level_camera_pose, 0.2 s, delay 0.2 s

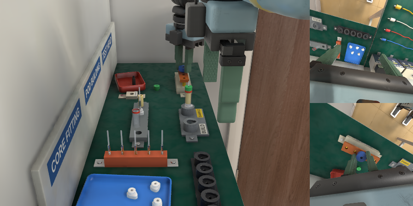R 81 343 900, -1 100 0, 65 0 -76, 26. L 82 184 391, 0 100 0, 1 0 -100, 110. Base. Camera 1206, 0 46 89, 100 1 0
R520586475499600500565500424026 L520546348500600500501500400110 B500500500

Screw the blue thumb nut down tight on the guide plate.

R520586475500600499597500475036
